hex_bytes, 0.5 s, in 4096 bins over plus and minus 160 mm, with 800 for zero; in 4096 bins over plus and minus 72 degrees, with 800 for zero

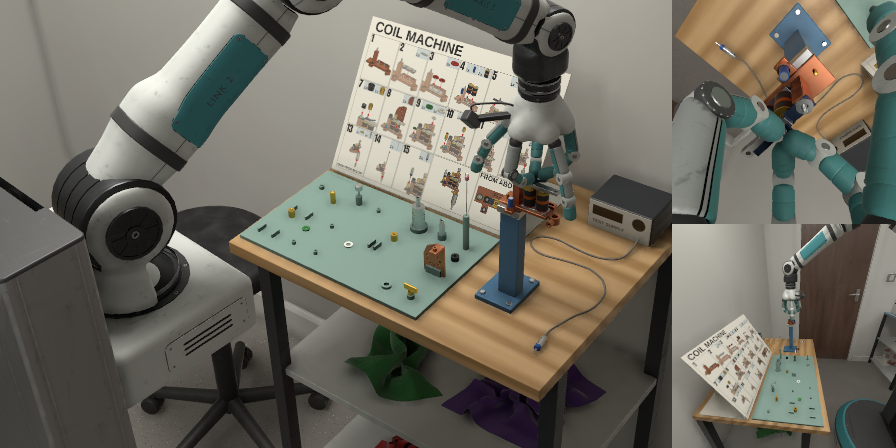R 237 931 1356, 0 100 0, 75 0 66, 5, tips 0 -13 131, 89 -29 145, 4 5 132, -7 9 132, -90 -29 145. Base. Camera 1162, -4 59 81, 100 6 0

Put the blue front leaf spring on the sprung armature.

7FB805827800800800FFF800800800800800800800800800800800800800800800800800800
